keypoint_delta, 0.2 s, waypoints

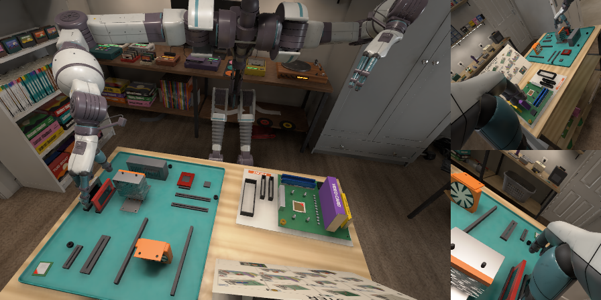R -393 586 451, 0 100 0, -15 0 -99, 80, tips 22 -10 153, 21 126 154, 9 54 92. L 538 309 783, 0 100 0, 62 0 78, 119, tips 21 12 152, 34 -127 155, 9 -129 155. Base. Camera 694, 4 67 74, 100 -7 0

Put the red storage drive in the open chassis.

R501512499499500496500500505t500500500i500500500m500500499 L500500500500500500500500500t501500500i500498500m500499500 B500500500
